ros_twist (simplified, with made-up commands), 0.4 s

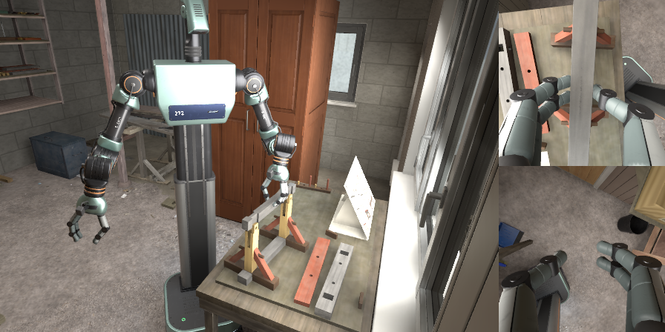R 465 -411 278, 15 -26 -95, -30 -93 21, 38, tips 0 -28 145, 12 27 147, -12 27 146. L 395 243 286, 20 -24 -95, -77 -64 -1, 20, tips 0 19 144, 12 -19 146, -12 -19 146. Base. Camera 1425 -163 915, -88 26 -40, 28 96 3

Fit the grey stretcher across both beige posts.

right_twist: {linear: {x: 0.000, y: 0.000, z: 0.000}, angular: {x: 0.00, y: 0.00, z: 0.00}}
right_gripper: {position: 0.039}
right_thumb: {thumb_x: 0.000, thumb_y: 0.000, thumb_z: 0.000}
right_index: {index_x: 0.000, index_y: 0.000, index_z: 0.000}
right_middle: {middle_x: 0.000, middle_y: 0.000, middle_z: 0.000}
left_twist: {linear: {x: 0.002, y: 0.000, z: -0.050}, angular: {x: 0.00, y: -0.01, z: 0.00}}
left_gripper: {position: 0.006}
left_thumb: {thumb_x: 0.000, thumb_y: 0.000, thumb_z: 0.000}
left_index: {index_x: 0.000, index_y: 0.000, index_z: 0.000}
left_middle: {middle_x: 0.000, middle_y: 0.000, middle_z: 0.000}
cmd_vel: {linear: {x: 0.000, y: 0.000}, angular: {z: 0.000}}
